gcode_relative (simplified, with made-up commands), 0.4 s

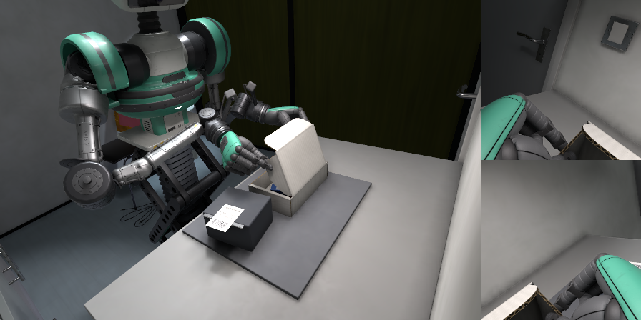R 461 -67 996, 80 30 -51, 45 -88 18, 0, tips 18 40 124, 16 53 126, 7 44 63, -10 43 56, -22 42 51. L 462 126 997, 79 -31 -53, -47 -87 -18, 0, tips 18 -41 124, 16 -54 126, 6 -44 63, -10 -43 56, -22 -42 51. Base. Camera 794 -521 1321, -60 65 -47, 77 63 -11

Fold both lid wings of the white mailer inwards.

T1 G91 G1 X-0.3 Y1.7 Z-0.1 A0.0 B0.0 C0.0 S0.3
T1 M100 (thumb) -1.1 1.0 -0.1
T1 M100 (middle) 0.0 1.0 0.1
T2 G91 G1 X0.3 Y-2.2 Z0.2 A-0.1 B-0.2 C0.3 S0.3
